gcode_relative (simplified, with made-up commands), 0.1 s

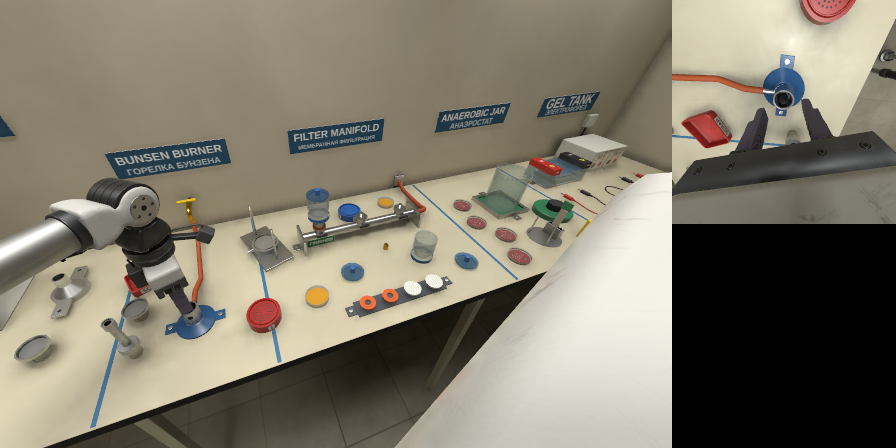R 677 -16 89, 0 0 -100, -100 -2 0, 48. Base. Camera 237 -53 536, 61 -48 -63, -62 -78 0

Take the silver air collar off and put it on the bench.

G91 G1 X-0.1 Y-0.1 Z-0.6
